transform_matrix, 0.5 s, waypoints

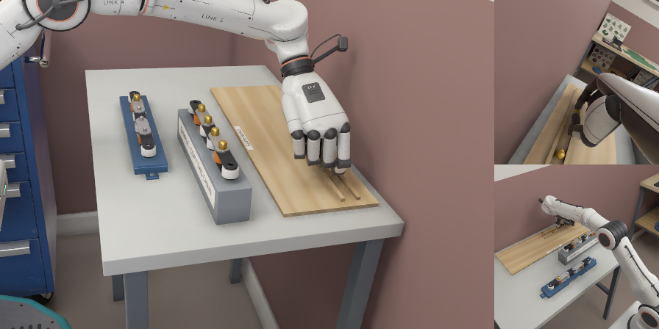R 819 -139 872, 19 -3 -98, 0 -100 3, 0, tips 25 50 154, 26 81 156, 9 62 91, -14 58 81, -31 59 73. Base. Camera 373 -928 1392, 28 81 -51, 96 -28 8
matrix: 0.981 0.000 0.192 0.819 0.005 -1.000 -0.029 -0.139 0.192 0.030 -0.981 0.872; gripper: 0.000; thumb: 0.025 0.050 0.154; index: 0.026 0.081 0.156; middle: 0.009 0.062 0.091; ring: -0.014 0.058 0.081; little: -0.031 0.059 0.073
base: 0.000 0.000 0.000

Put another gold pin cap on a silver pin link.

matrix: 0.977 0.095 0.192 0.727 0.100 -0.995 -0.013 -0.096 0.190 0.031 -0.981 0.936; thumb: 0.026 0.055 0.152; index: 0.027 0.076 0.154; middle: 0.009 0.064 0.090; ring: -0.015 0.061 0.080; little: -0.030 0.059 0.073
